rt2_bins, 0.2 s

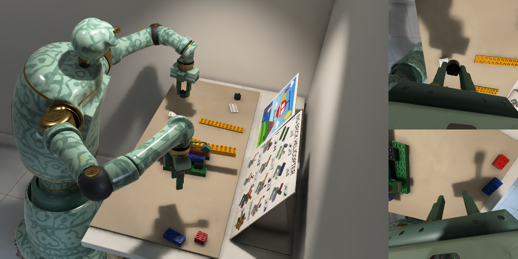R 508 -281 125, 0 0 -100, 38 -92 0, 43. L 479 247 126, 0 1 -100, 94 -35 -1, 30. Base. Camera 569 -1273 1084, -2 80 -60, 99 7 7

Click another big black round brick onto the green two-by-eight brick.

0 132 87 111 130 128 65 155 132 86 128 128 127 139 254 128 128 128
